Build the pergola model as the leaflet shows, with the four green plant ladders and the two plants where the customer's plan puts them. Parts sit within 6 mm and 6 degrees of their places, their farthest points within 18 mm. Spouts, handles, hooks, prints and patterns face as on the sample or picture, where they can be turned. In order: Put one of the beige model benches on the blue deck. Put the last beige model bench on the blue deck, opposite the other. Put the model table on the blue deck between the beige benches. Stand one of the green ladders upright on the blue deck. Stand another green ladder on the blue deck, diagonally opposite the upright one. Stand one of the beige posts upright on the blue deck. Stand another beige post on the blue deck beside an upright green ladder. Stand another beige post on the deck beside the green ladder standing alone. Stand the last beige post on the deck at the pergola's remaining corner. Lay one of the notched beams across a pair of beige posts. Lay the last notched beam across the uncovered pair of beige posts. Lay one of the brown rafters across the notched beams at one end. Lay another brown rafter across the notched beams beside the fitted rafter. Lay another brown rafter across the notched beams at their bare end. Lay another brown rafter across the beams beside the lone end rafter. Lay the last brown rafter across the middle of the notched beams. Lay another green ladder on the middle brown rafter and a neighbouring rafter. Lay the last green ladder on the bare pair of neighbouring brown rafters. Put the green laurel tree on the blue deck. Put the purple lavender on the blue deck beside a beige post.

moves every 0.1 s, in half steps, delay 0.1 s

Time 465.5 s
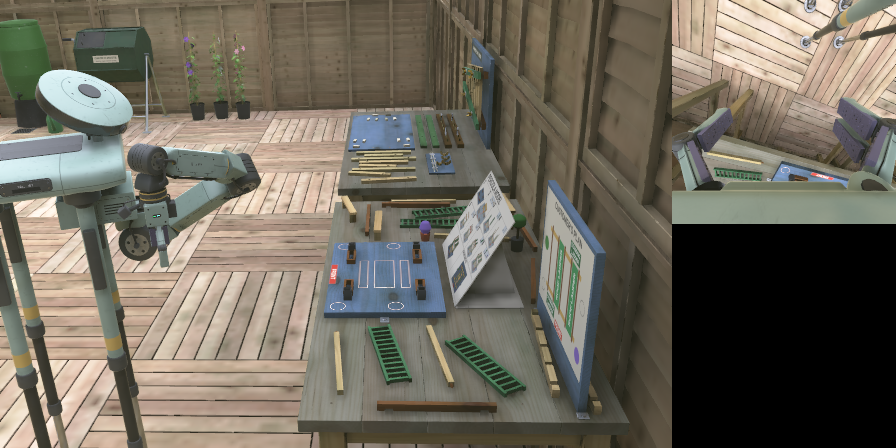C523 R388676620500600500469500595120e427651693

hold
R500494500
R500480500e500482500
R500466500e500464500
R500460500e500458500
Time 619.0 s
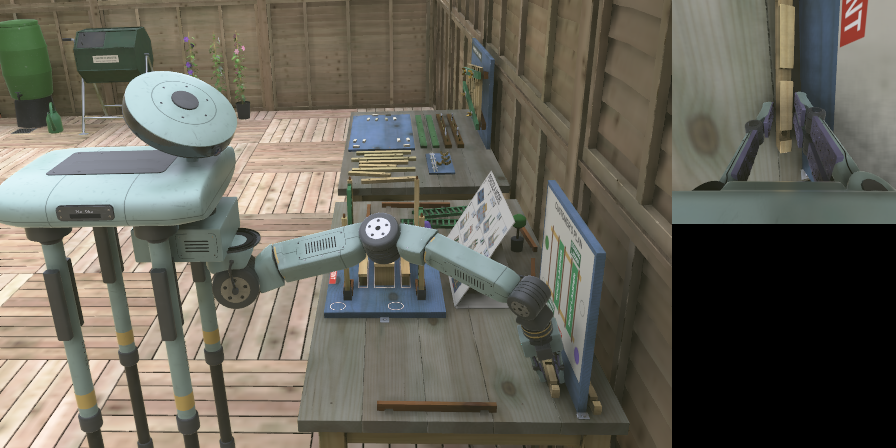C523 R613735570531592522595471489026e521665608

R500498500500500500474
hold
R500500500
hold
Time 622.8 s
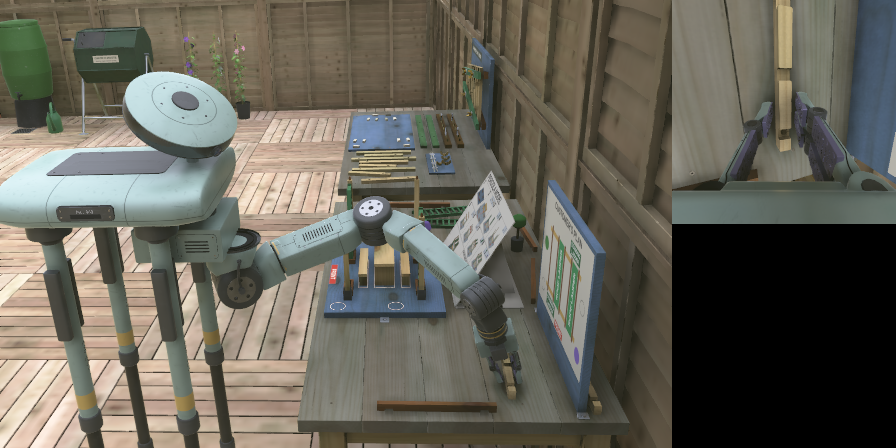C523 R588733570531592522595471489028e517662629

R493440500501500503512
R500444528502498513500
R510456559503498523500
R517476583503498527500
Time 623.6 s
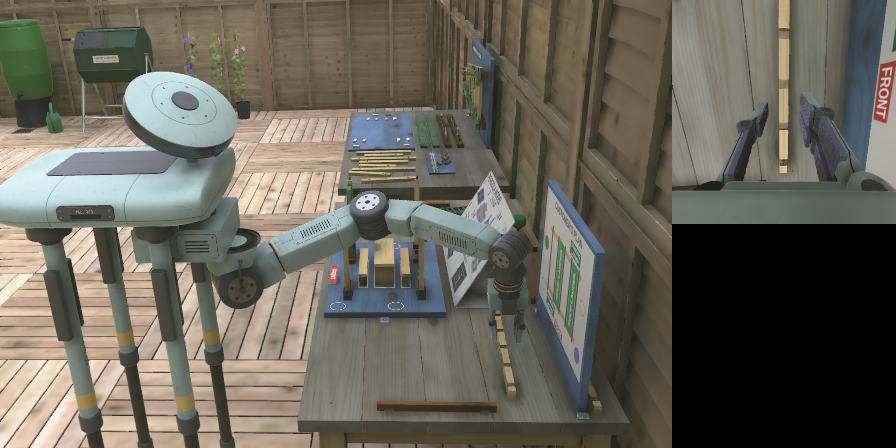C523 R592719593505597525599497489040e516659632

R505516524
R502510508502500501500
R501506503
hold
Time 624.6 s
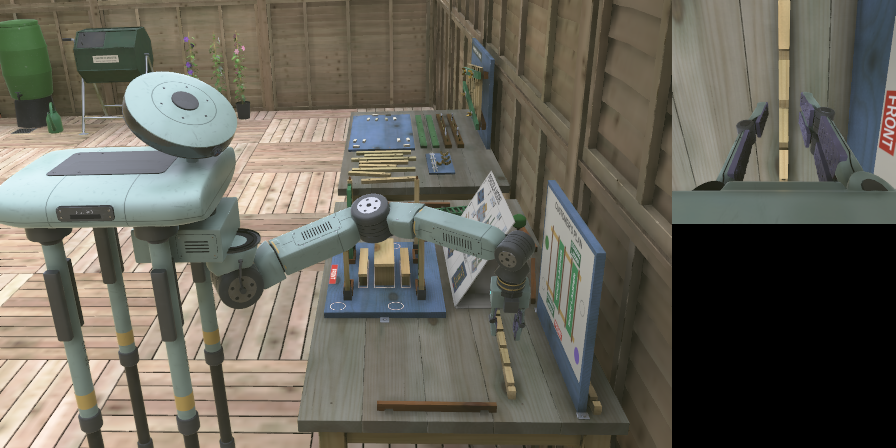C523 R593723599503597526599500489040e516662633

R500544500501498498500
R500550500
R498542499
R498528499498500499460
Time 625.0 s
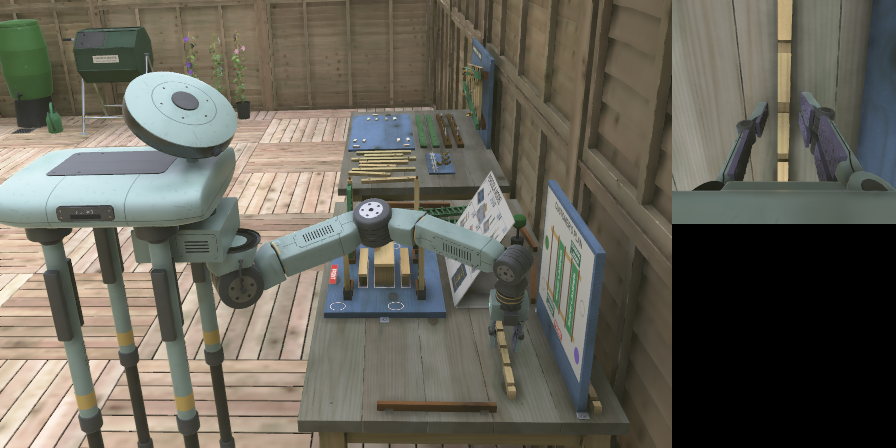C523 R593732599503596526599500490040e517666634

R500512500
R500504500
R501502498
hold
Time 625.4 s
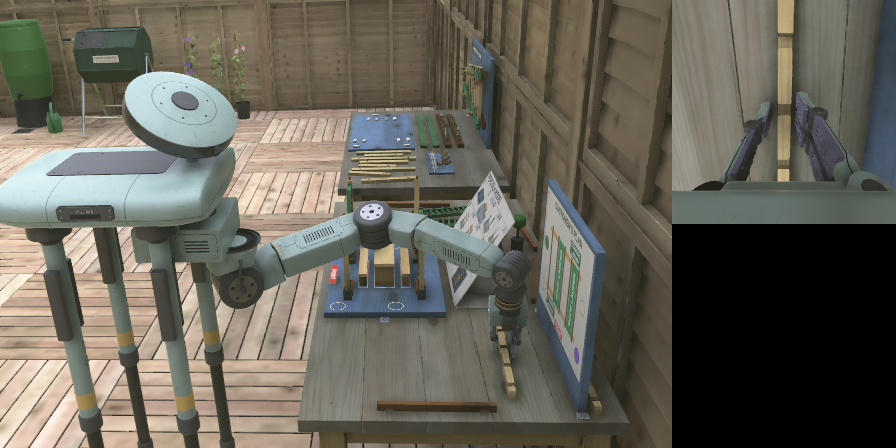C523 R593735599503597526599499490025e517667635

R500500500
hold
hold
R500488500
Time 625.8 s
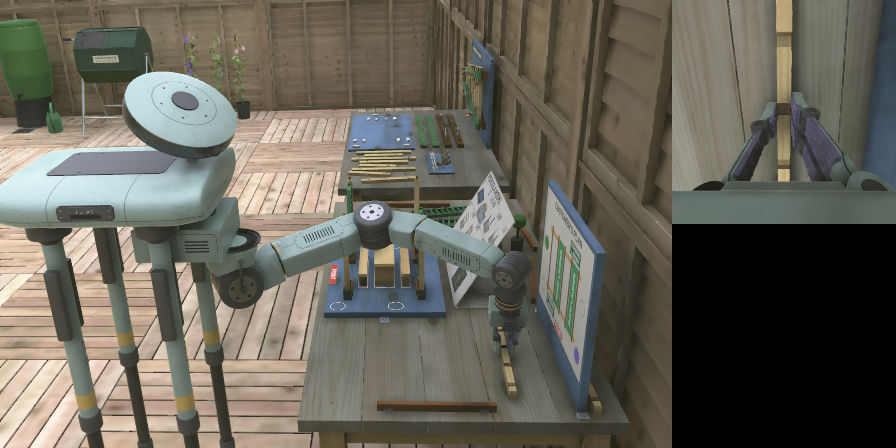C523 R593735599503597526599499490016e517667635

R500476500
R495458497500502500500
R485444489500504500500
R467440477499510502500
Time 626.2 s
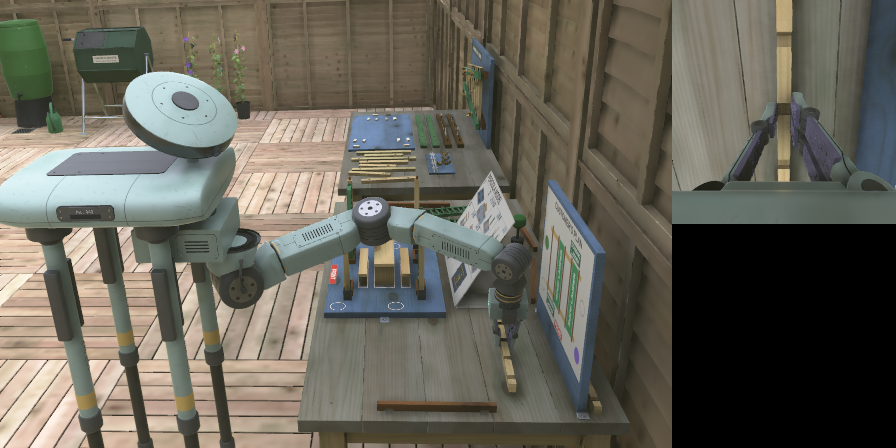C523 R592728598504597525599499489016e517665635

R449440464499518502500
R440440456499522502500
R437442453499524502500
R436446454499524502500
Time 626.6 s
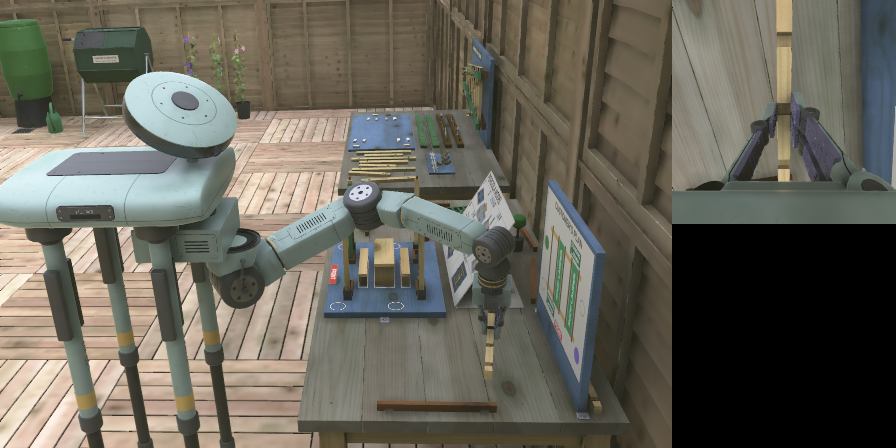C523 R581715590507597524597499475016e512656638

R433446452496524502500e484480516
R433444452496524502500e492496514
R436444452499524502500e493490505
R436444452499524502500
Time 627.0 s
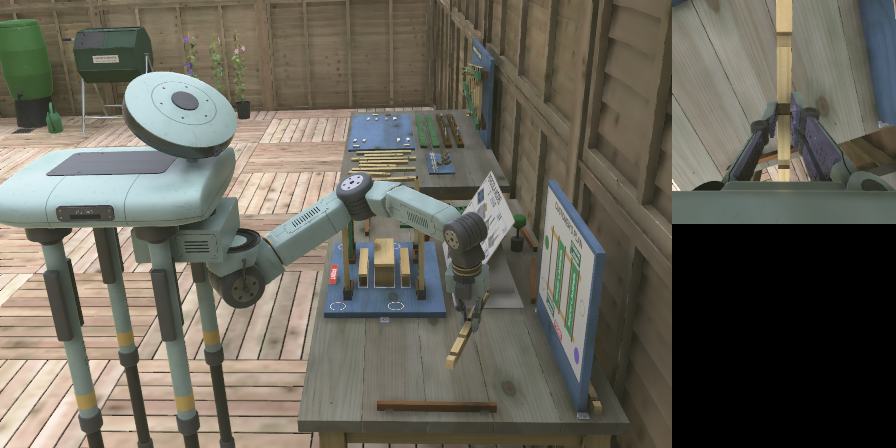C523 R566702580511597521591499458016e509650641

R434446451498522503500
R432448450498524503500
R432452450499524502500
R429456448499524502500e508502486
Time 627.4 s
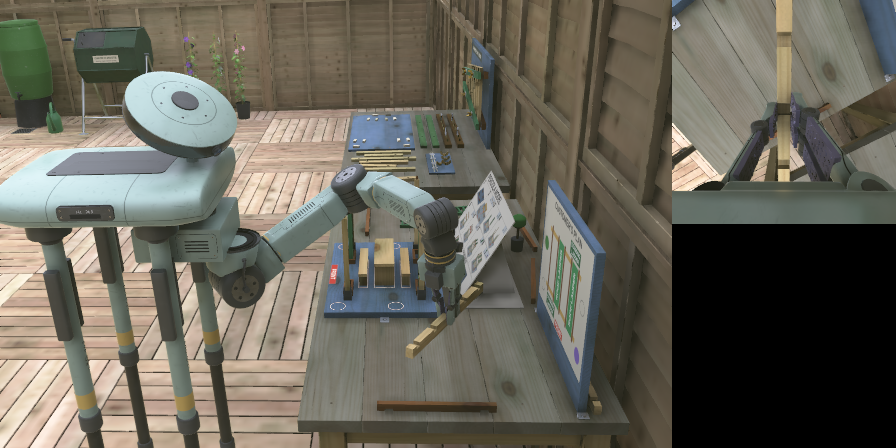C523 R552691569514597518581499442016e506645640

R429466448498522503500e514512483
R434484451498516503500e509504480
R441500457499512502500
R465512473
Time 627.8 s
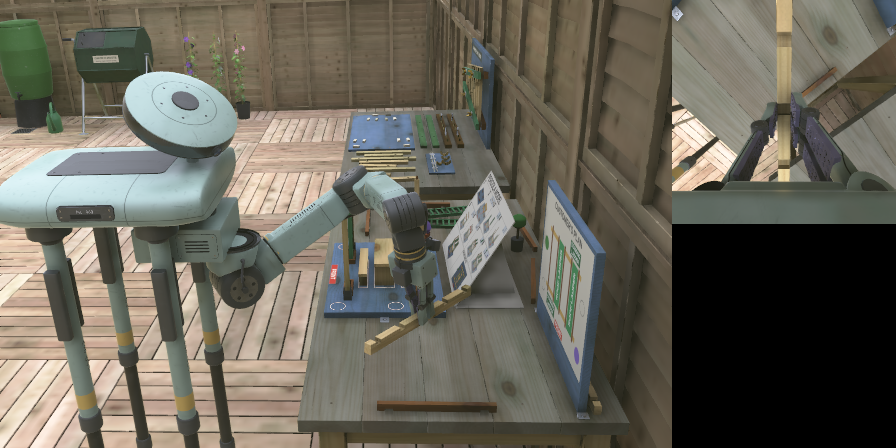C523 R537685558515598515572499431016e507644636

R484520488
hold
R500504500
R500500500
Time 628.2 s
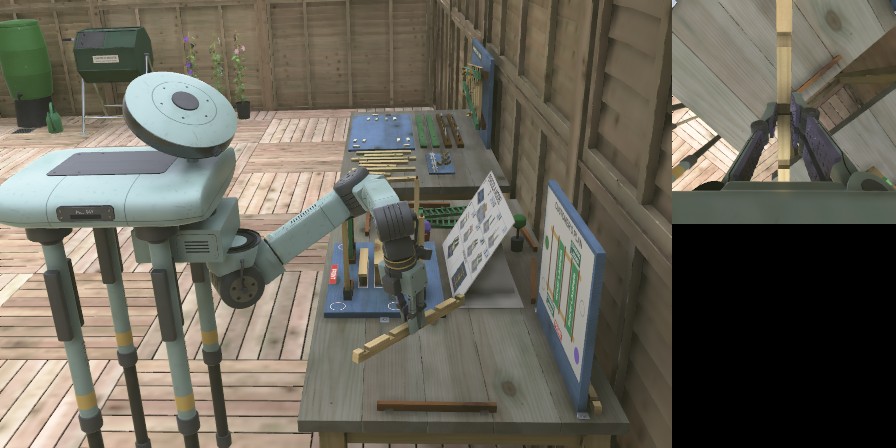C523 R533688556515598514571499429016e508645634

hold
B500500501
B495501508
B486503521
B476505537
B468506550
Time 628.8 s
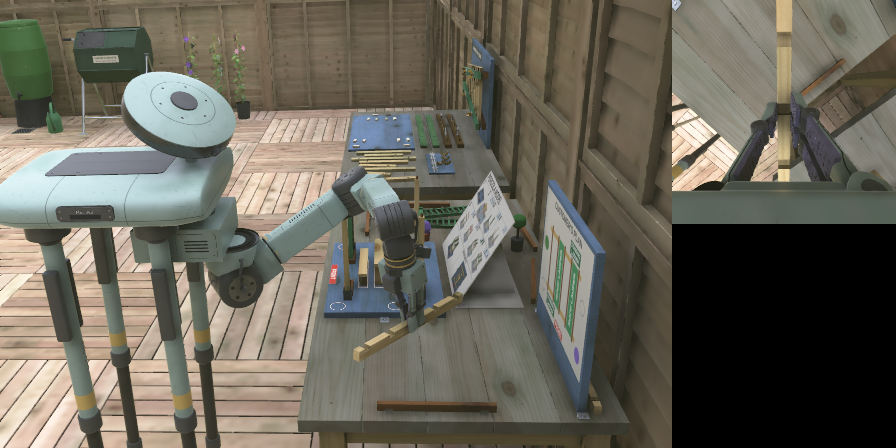C523 R532688561514598515573500431016e505645639

B461506559
B457506565
B456506568
B458506565
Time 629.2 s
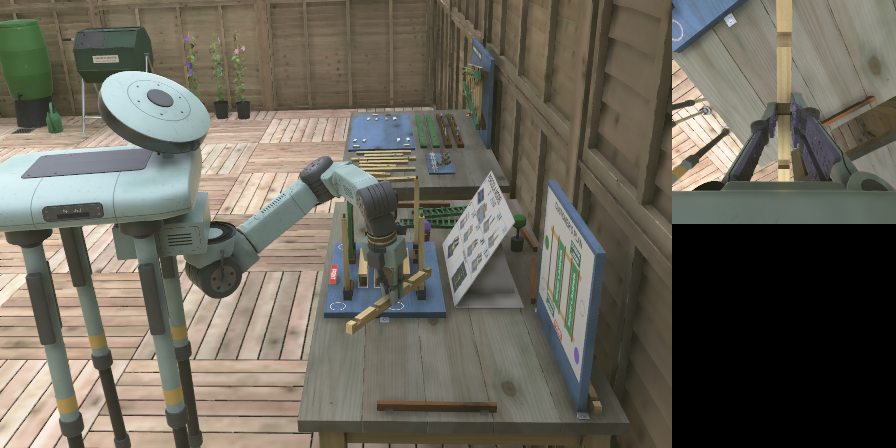C523 R522688591512598517583499445016e482645663

B462505559
B466505551
B475504539
B485503524
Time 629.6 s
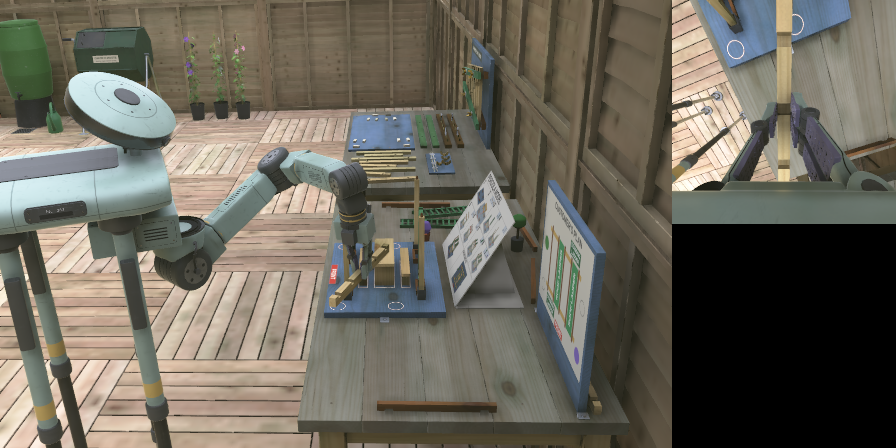C523 R506688621509598518592499461016e453645685

hold
hold
hold
hold
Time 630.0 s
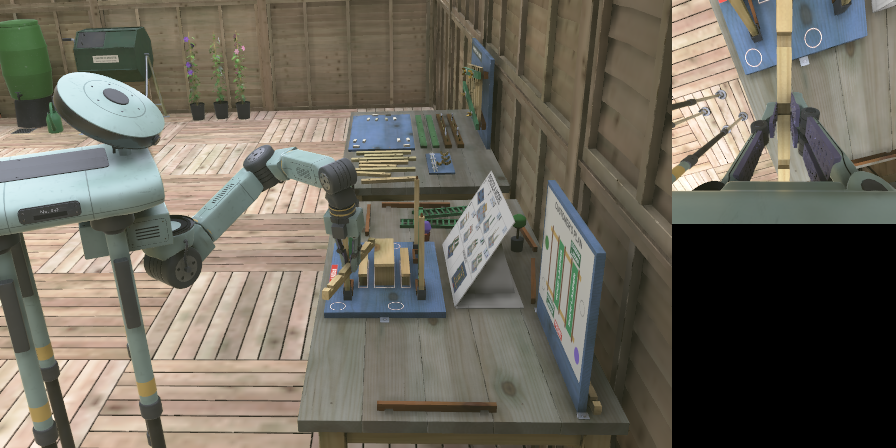C523 R502688627508598519594499465016e446645689

hold
hold
hold
R502490504
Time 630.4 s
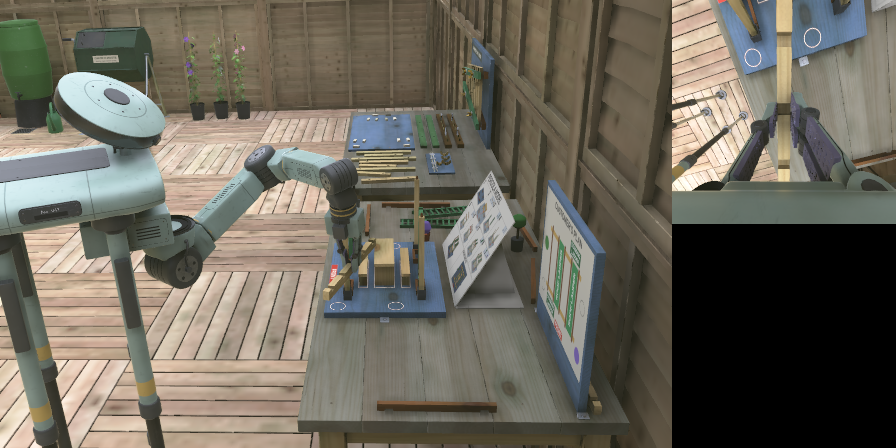C523 R502688627508598519594499465016e446645689

R505480512
R513470533500496500500
R523466557503494499500
R532462573503492499500
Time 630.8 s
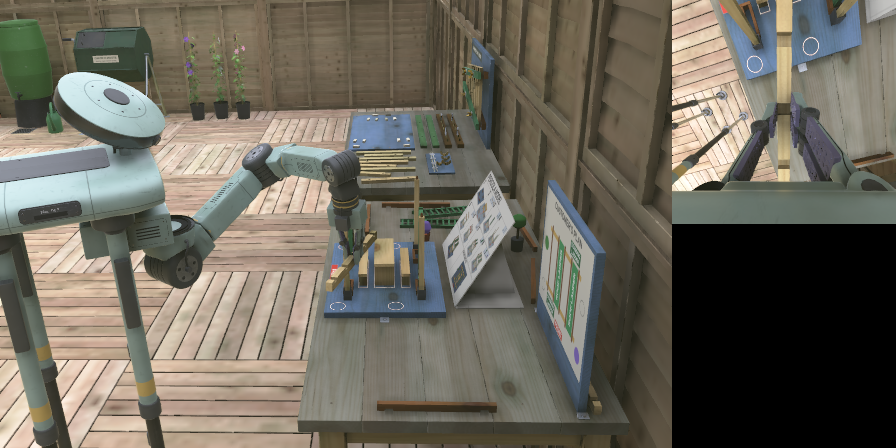C523 R504683633508598519594499467016e445644689

R535462580503490499500
R535464584503490499500
R535464584503490499500
R535464584503490499500
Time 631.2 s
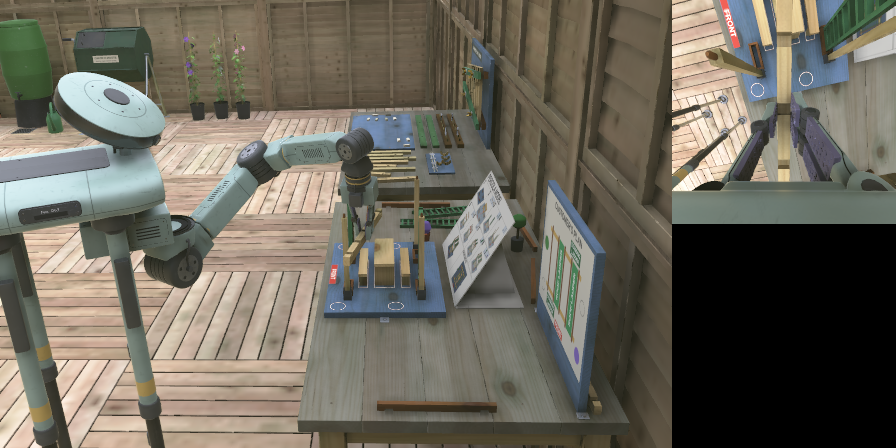C523 R512675651506598521596499474016e441642692

R536464585503490499500
R534464586503490499500
R531464587504492498500
R523466585505492499500
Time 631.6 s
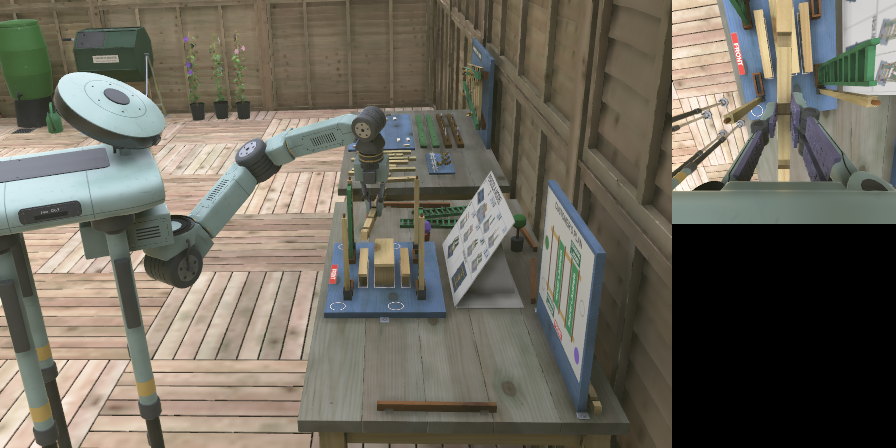C523 R519667670504597522598500481016e440641691

R512468588504490500500
R490470589503490499500
R468476588504490498500
R443486571503490499500e448498539
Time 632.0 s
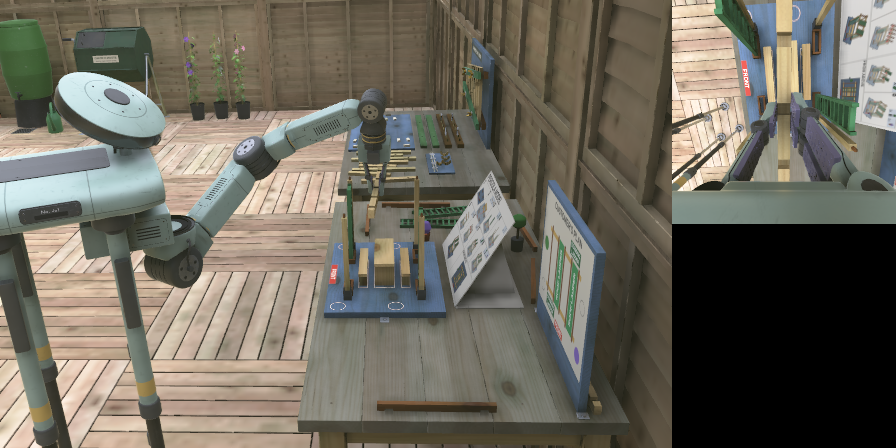C523 R520660689503597524599500488016e439639691

R427494555502490501500
R424502544502492501500
R432508535
R456514521
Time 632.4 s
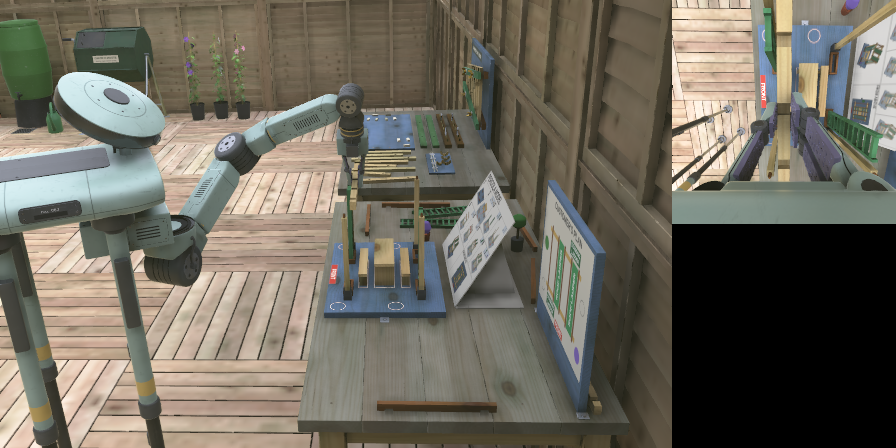C523 R505659701502596526600499494016e425638700

R481516510499498502500
R495512501
hold
hold
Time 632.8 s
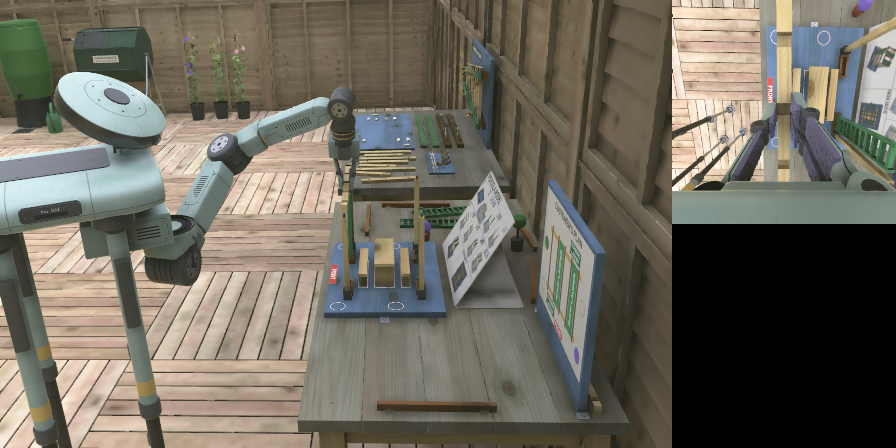C523 R500662703501597526600500495016e418640704

R500500500
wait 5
R501498498
hold
hold
hold
R500504500500502500500
R500508500
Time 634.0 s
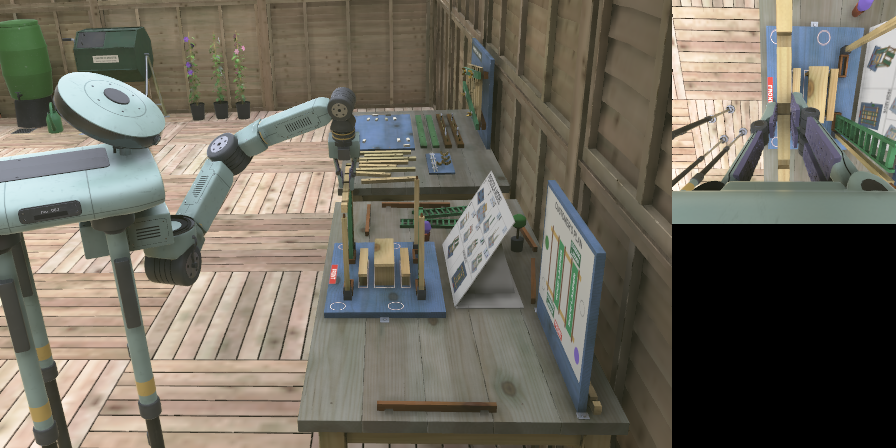C523 R500662703501597526600500495016e419640704

R500510500500502500500
R500510500500502500500
R500512500
R500512500
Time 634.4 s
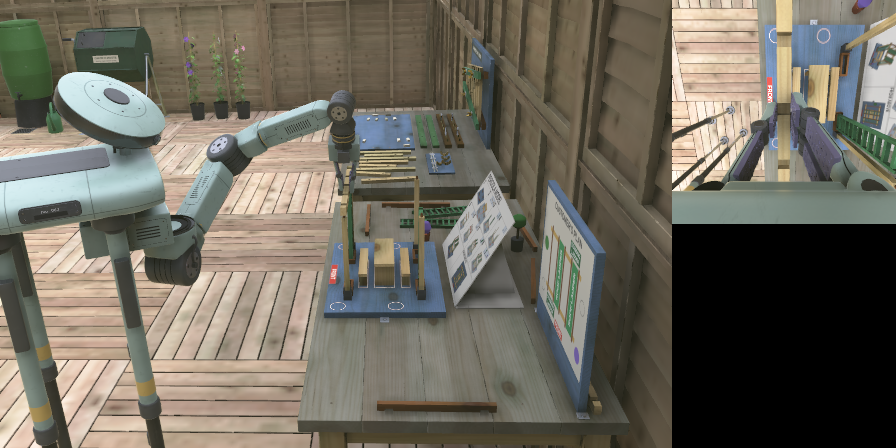C523 R500665703502597526600500494016e418640705

R500510500
R500510500
R500510500
R500510500
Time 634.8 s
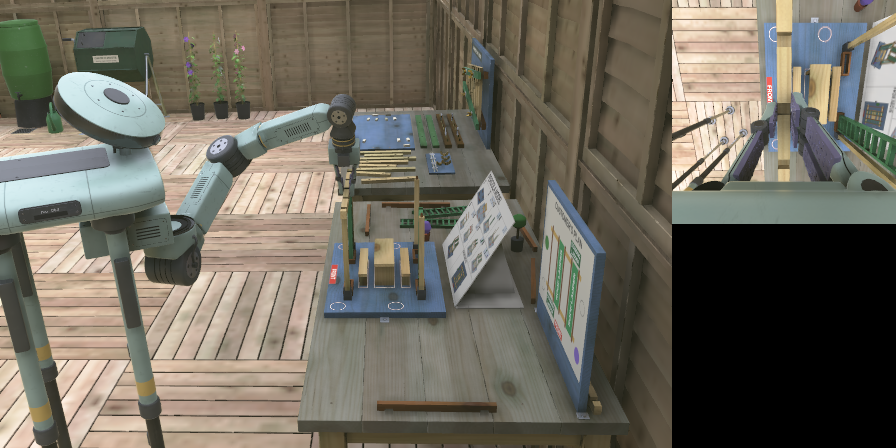C523 R500667703502597526600500494016e418642706

R500508500
R500508500
R500508500
R500512500
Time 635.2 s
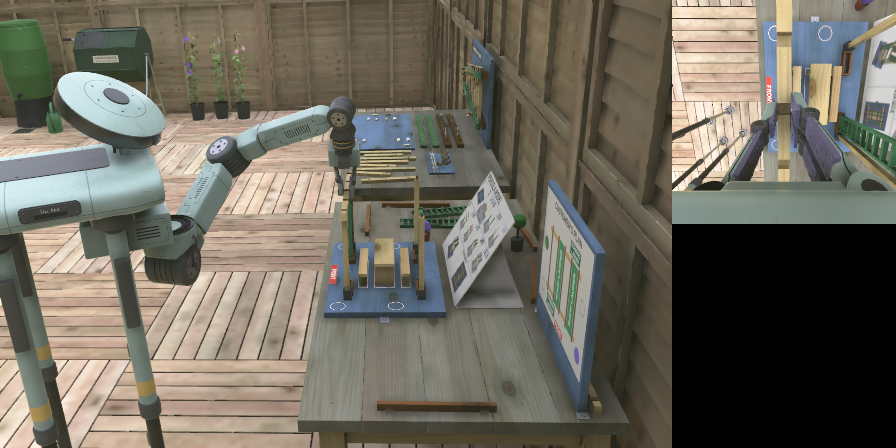C523 R500668703502597526600499494016e417642706

hold
hold
R501506503
R501502503502500501518
hold
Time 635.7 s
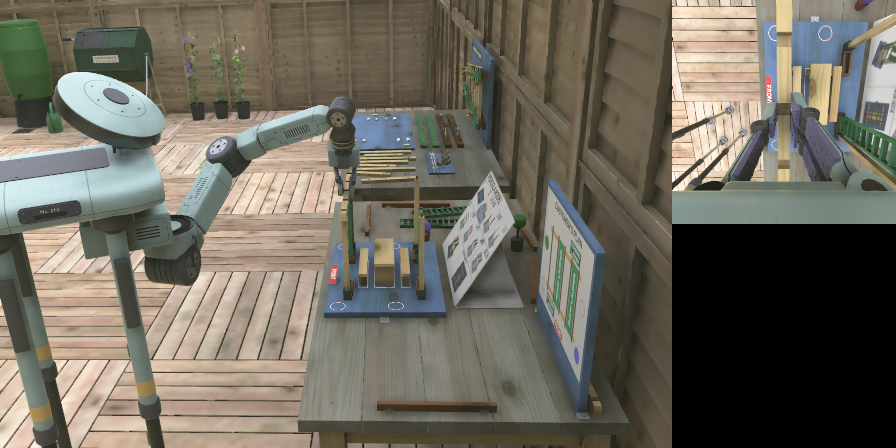C523 R500668703502597526600499494016e417642706

hold
hold
hold
hold
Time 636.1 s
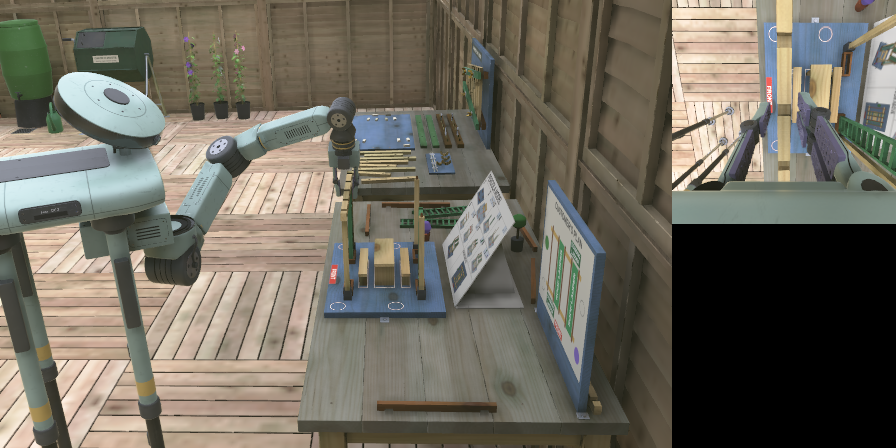C523 R500669703502596526600500494034e417642706

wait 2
R500488496
R501474489
R511466472500502500500
R522466453500504500530
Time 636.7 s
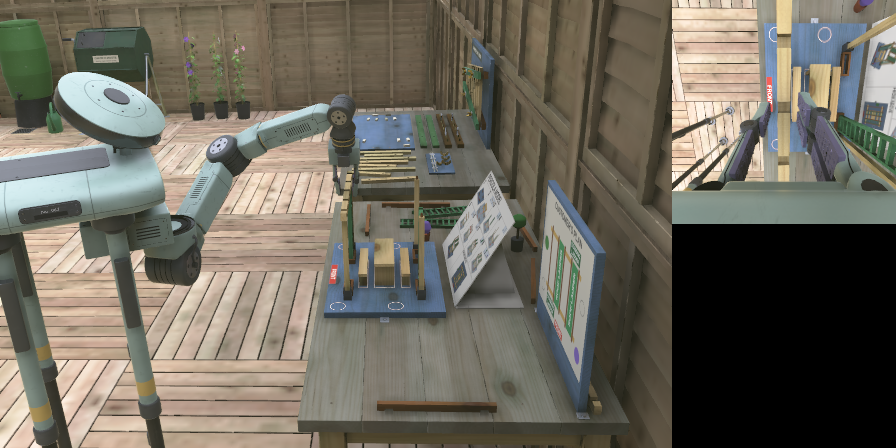C523 R500666702502596526600500494034e418641705

R537478431502512501500
R549490418503520502500
R554496409503524502500
R553498411504524500500e560500460
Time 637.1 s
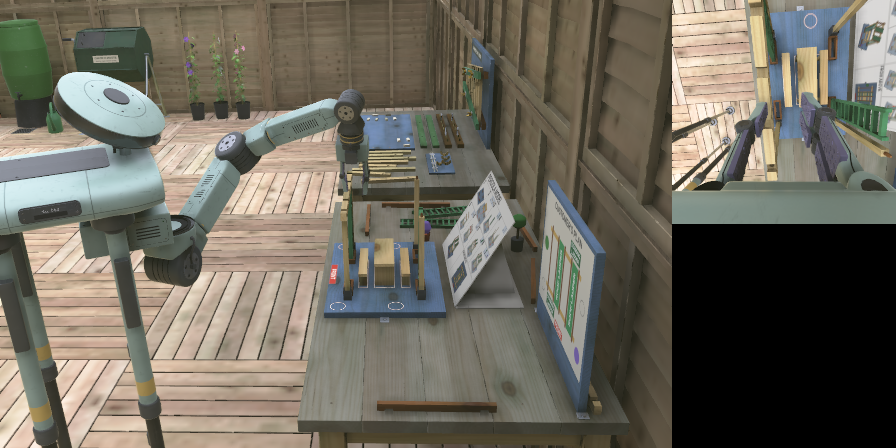C523 R508661688504596527599501485046e427637698

R553500411503526499500
R553504408503526499500
R549510410503522499500
R546514407503522499500
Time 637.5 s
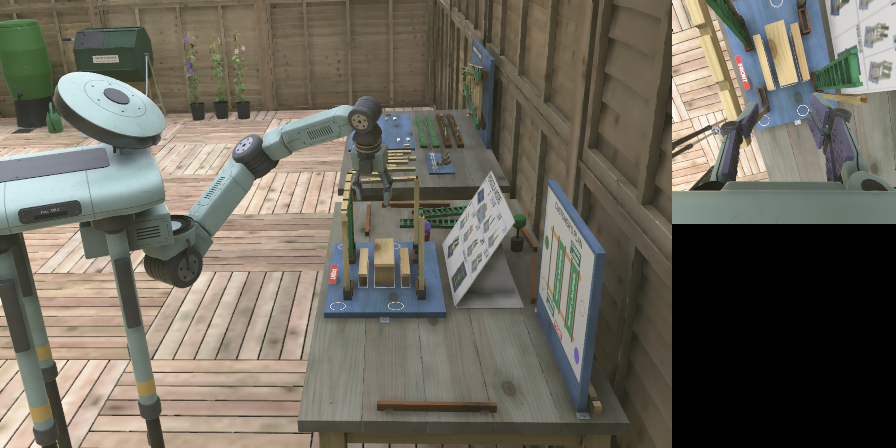C523 R520661668508595529594502466064e440637688

R544524408503514499500
R538530409
R533536418
R526540430
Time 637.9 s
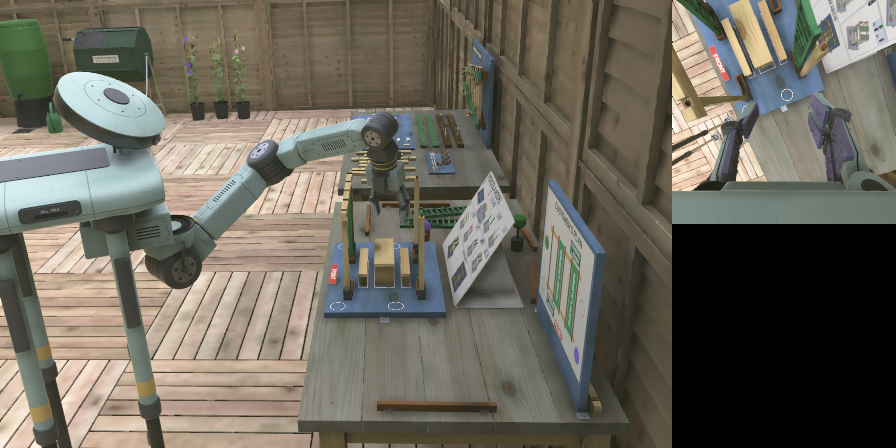C523 R529666648511595530590503457064e452638676

R515536458
R506528485
R501516498
R500506500
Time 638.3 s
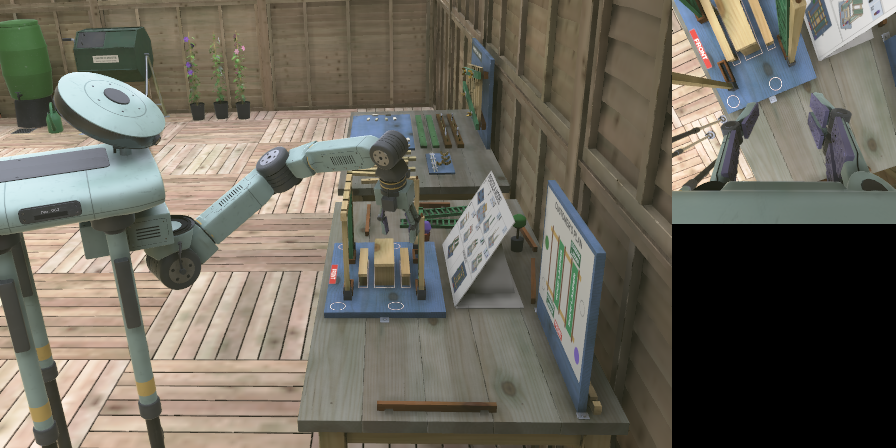C523 R533673637511595530590503457064e457641671

hold
hold
hold
B502498498
B503494496
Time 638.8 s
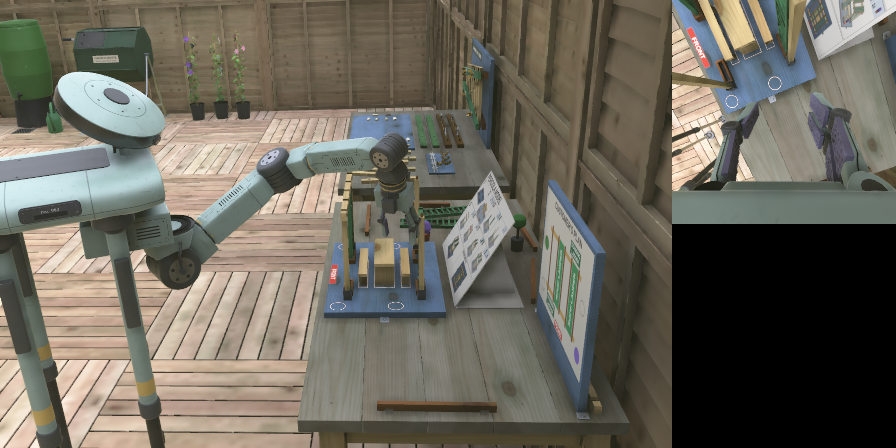C523 R533674637512595529590502457064e457642672

B505489493
B507485490
B510481487
B512477485
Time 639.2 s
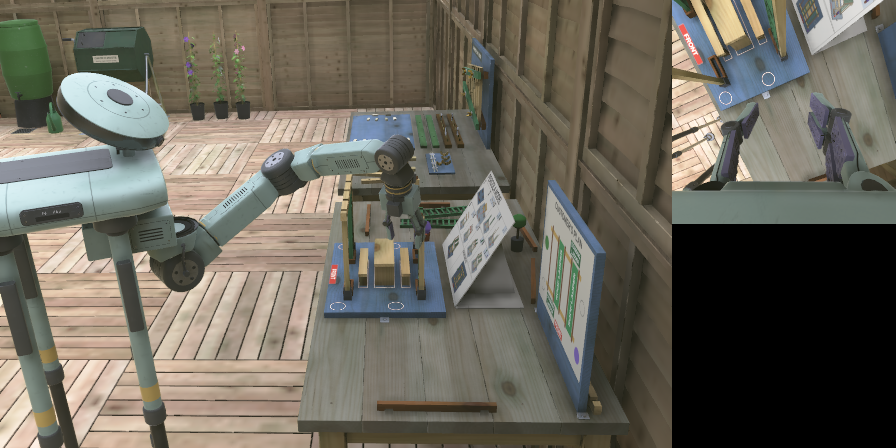C523 R537674630512595529589502455064e462642666

B513473483
B514470481
B516467479
B517465477
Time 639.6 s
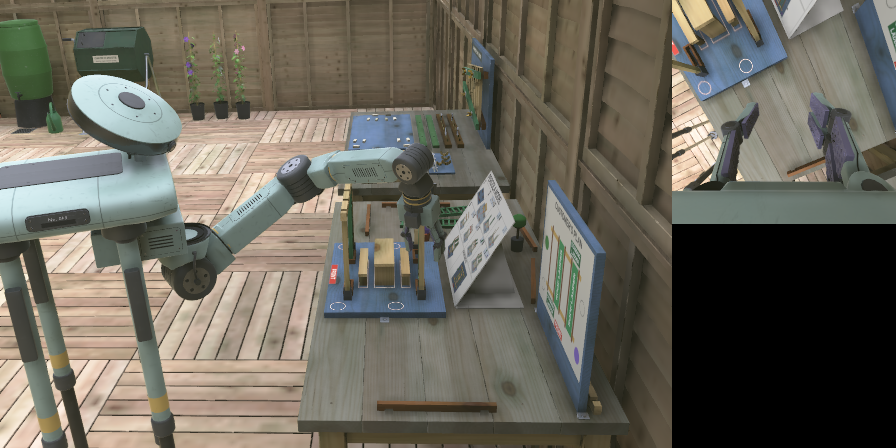C523 R547674611514595528587502450064e474642651

B518461474
B519460473
B520459473
B520458473
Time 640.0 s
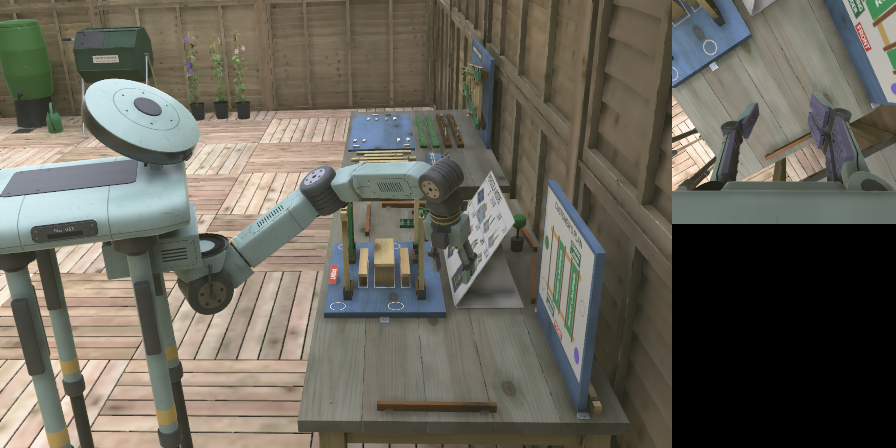C523 R560674582516595527583502444064e490642627

B520458473
B521456471
B520457472
B520457472
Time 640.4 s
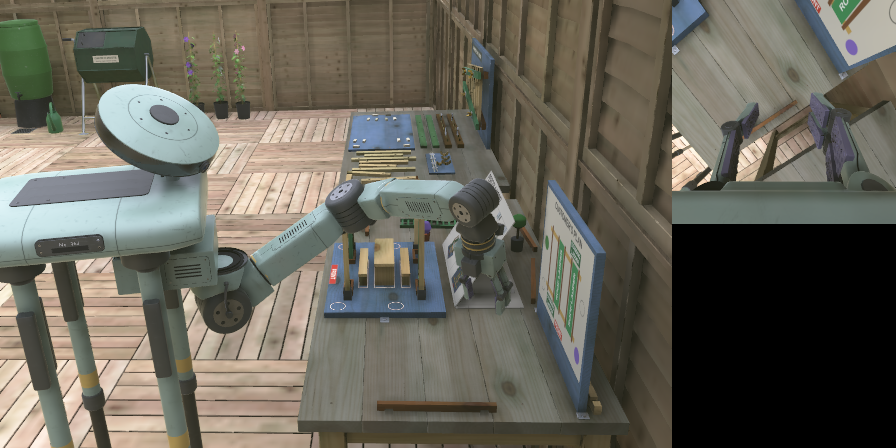C523 R572674548518595526578503437064e506642599

B520458473
B519460474
B518462475
B517465477
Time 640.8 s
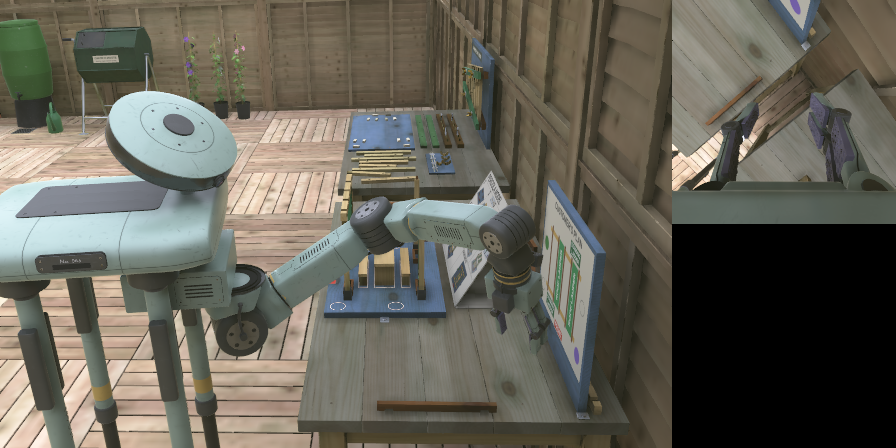C523 R580674514520595524572503431064e519642571

B516468479
B514471481
B512474483
B511478485
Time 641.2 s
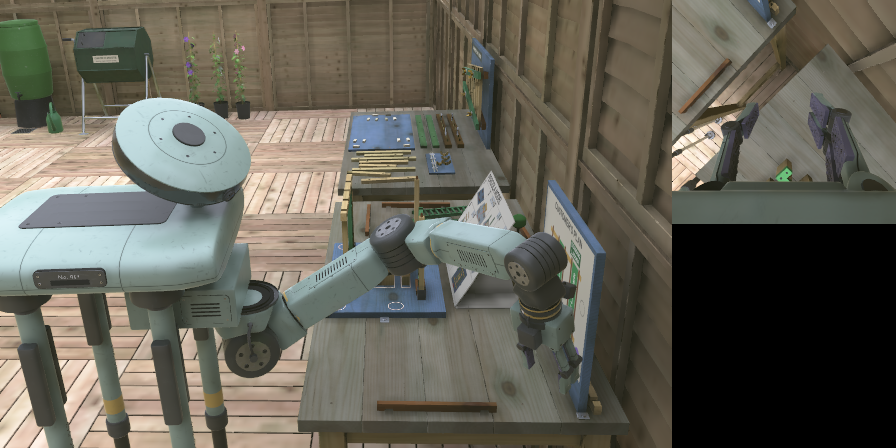C523 R585674487522595523567503426064e528642548

B509482488
B507485490
B505489493
B503494496
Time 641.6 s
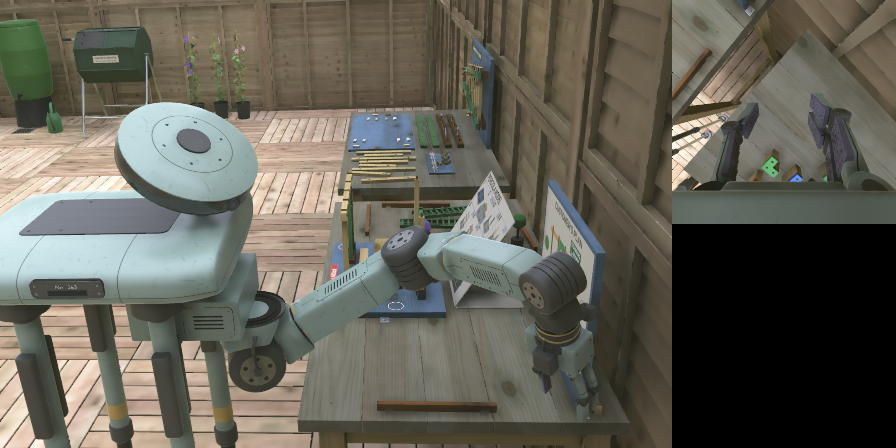C523 R587674471523595522564503423064e532642534

hold
hold
hold
hold
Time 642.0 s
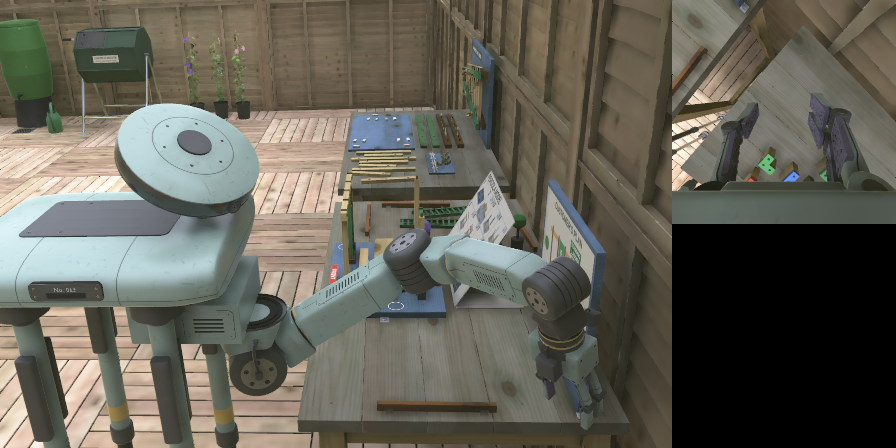C523 R587674468523595522564503423064e532642531

R502490504
R506482513501498498500
R517484535503490495500
R531494559506484494500
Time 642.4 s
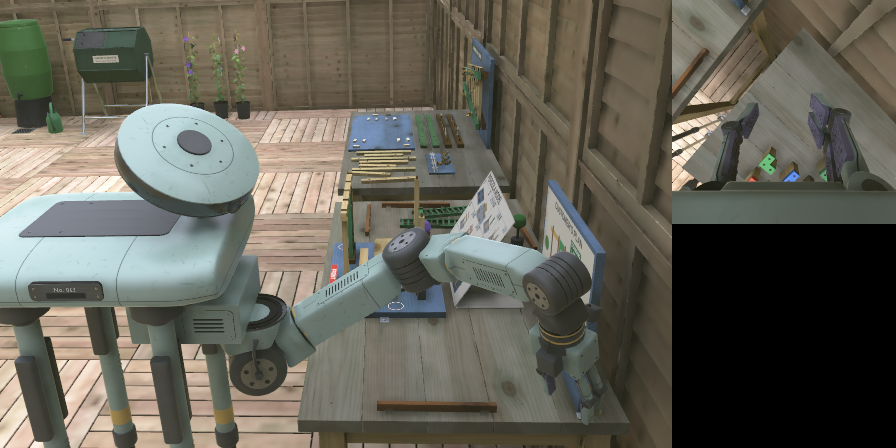C523 R588672470523595522564502423064e532641531

R541514574507478492500
R543534578508476491500
R543550578510474490500
R540556576512474491500
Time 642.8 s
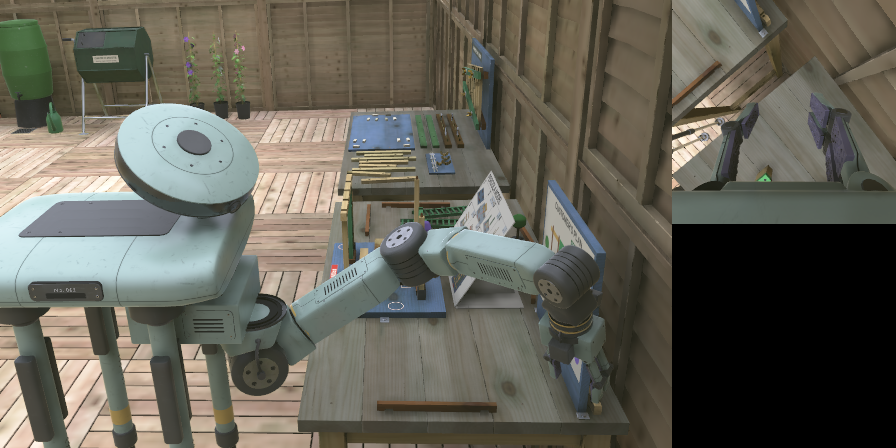C523 R596675484524592530575502434064e531641538

R537560572512476491500
R536560569512476491500
R536562569511474493500
R536562567511474493500
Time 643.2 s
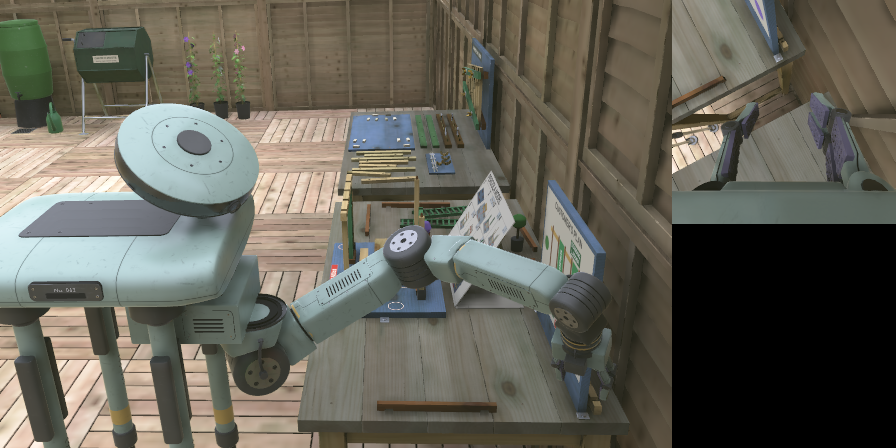C523 R604688501523587543587501450064e533646543

R535562568513476494500
R535562568513476494500
R536562567513474494500
R535564568514474496500
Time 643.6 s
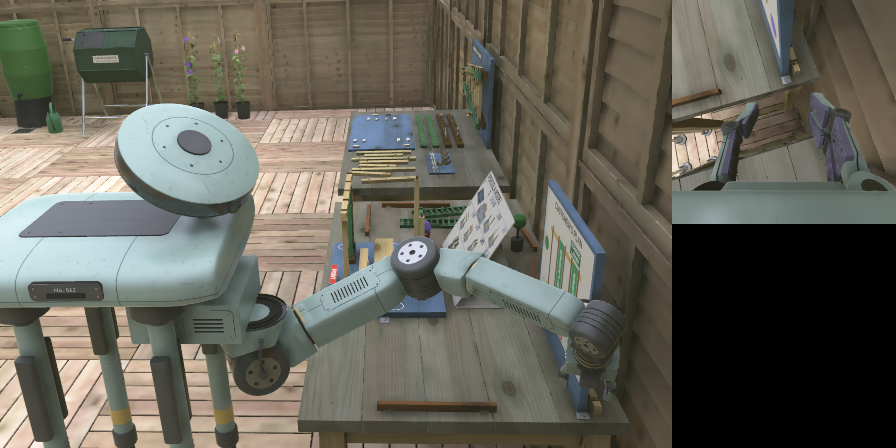C523 R612702516518581555595501468064e536653544

R533564567514476496500
R531562562512478495500
R525556549508484498500
R519546536505492499500
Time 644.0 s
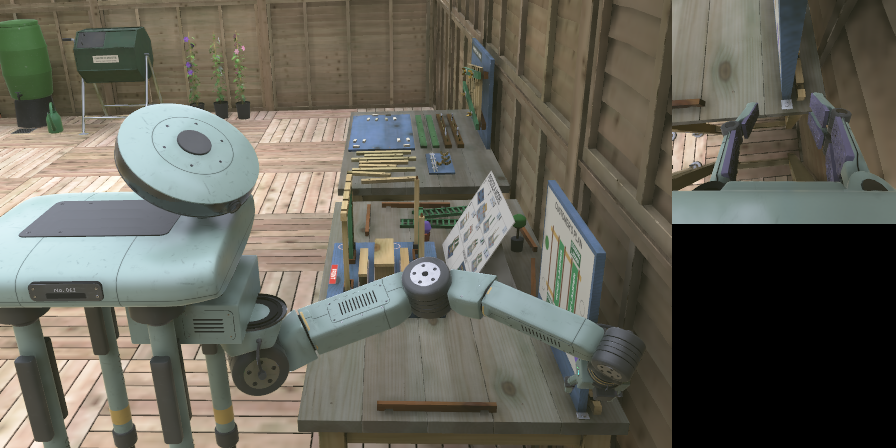C523 R620716531508575565599500487064e541663541

R511534529508498498500
R505522528514502499500
R502508536523502497500
R501502542530500496500
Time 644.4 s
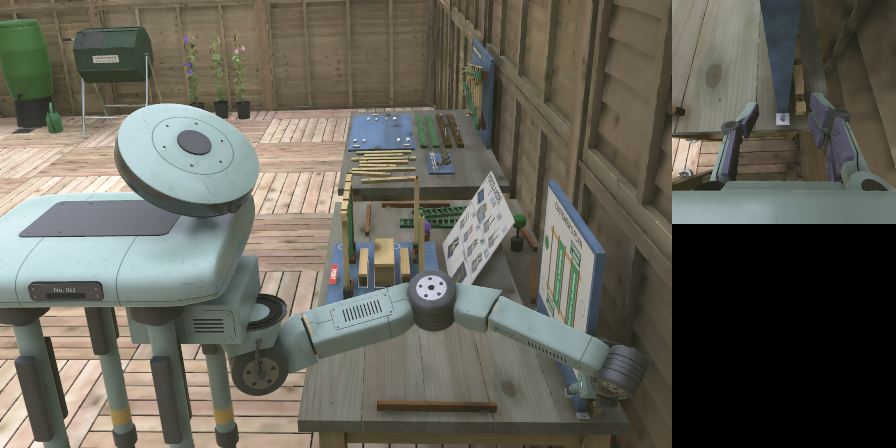C523 R623724538506570571600500491064e542669541

R502500545532500497500
R501500535526500499500
R499500525519500499500
R501500514513500498500
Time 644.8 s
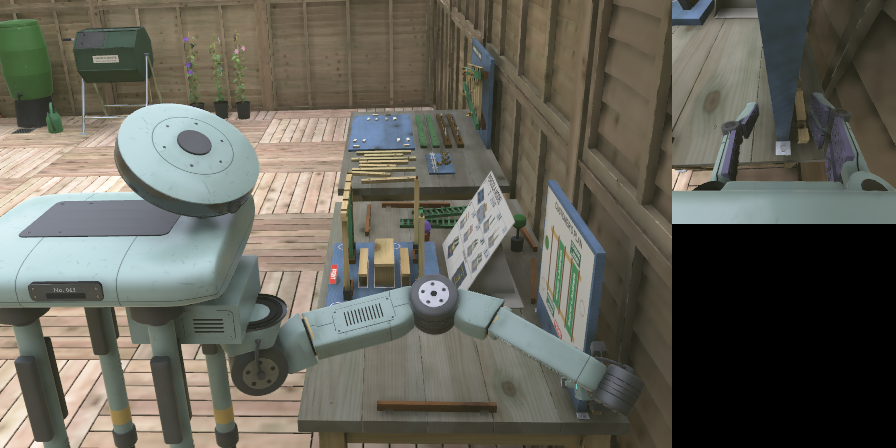C523 R623724547508553584600500491064e543670540

R501500505507500500500
hold
hold
hold
